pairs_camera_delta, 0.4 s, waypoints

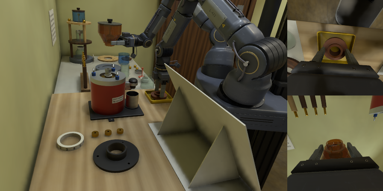R -179 -286 1071, -85 17 -51, 53 40 -75, 79. L 83 -18 1075, -7 90 43, 29 43 -86, 66. Base. Camera 470, 7 -90 -42

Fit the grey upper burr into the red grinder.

R: position x=+0 y=+0 z=+0 grip=-2 | L: position x=-2 y=-37 z=-33 grip=+6 | base forward=+0 left=+0 turn_left=+0.0
